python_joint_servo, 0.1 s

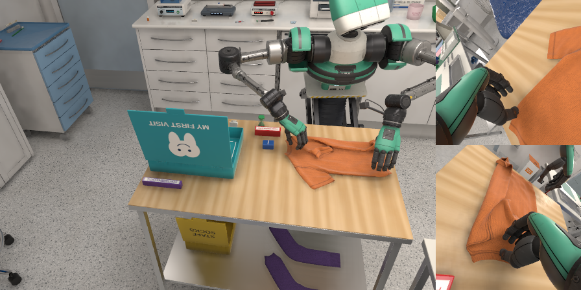R joints 93 83 -85 118 110 -55 -42, 453 -238 832, 1 0 -100, 36 93 1, 18, tips 15 30 124, 21 63 125, 4 63 125, -12 63 122, -27 66 110. L joints 111 31 -99 92 70 -57 46, 619 27 870, -1 1 -100, -92 39 1, 31, tips 15 -24 124, 21 -70 125, 4 -69 125, -13 -70 122, -28 -72 109. Torso joints 157. Base. Camera 1619 -419 1739, -78 -9 -62, -7 100 -6
right.servo_j([1.625, 1.442, -1.486, 2.057, 1.916, -0.964, -0.732])
right.gripper.move(0.018)
right.move_thumb(0.015, 0.030, 0.124)
right.move_index(0.021, 0.063, 0.125)
right.move_middle(0.004, 0.063, 0.125)
right.move_ring(-0.012, 0.063, 0.122)
right.move_little(-0.027, 0.066, 0.110)
left.servo_j([1.942, 0.549, -1.727, 1.614, 1.227, -0.998, 0.807])
left.gripper.move(0.031)
left.move_thumb(0.015, -0.024, 0.124)
left.move_index(0.021, -0.070, 0.125)
left.move_middle(0.004, -0.069, 0.125)
left.move_ring(-0.013, -0.070, 0.122)
left.move_little(-0.028, -0.072, 0.109)
torso.move(0.157)
base.move(0.000, 0.000, 0.000)

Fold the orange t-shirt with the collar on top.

right.servo_j([1.655, 1.409, -1.455, 2.039, 1.894, -0.991, -0.636])
right.gripper.move(0.022)
right.move_thumb(0.015, 0.029, 0.124)
right.move_index(0.021, 0.065, 0.125)
right.move_middle(0.004, 0.065, 0.126)
right.move_ring(-0.012, 0.066, 0.122)
left.servo_j([1.939, 0.549, -1.729, 1.614, 1.221, -1.000, 0.818])
left.move_middle(0.004, -0.070, 0.125)
